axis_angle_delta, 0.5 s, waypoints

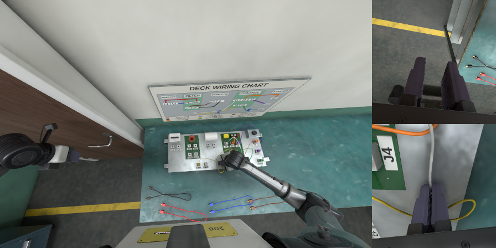R 258 -249 36, 0 0 -100, -98 -21 0, 1. L 300 450 337, 0 0 -100, 0 -100 0, 24. Base. Head -4 69. Camera 216 -3 851, 36 -2 -93, -6 -100 0

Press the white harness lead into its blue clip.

right position: 1.1 -0.1 -0.1; rotation: 0.01 0.01 1.00 5.7; gripper: 0.0
left position: 0.0 0.0 0.0
base: 0.0 0.0 0.0
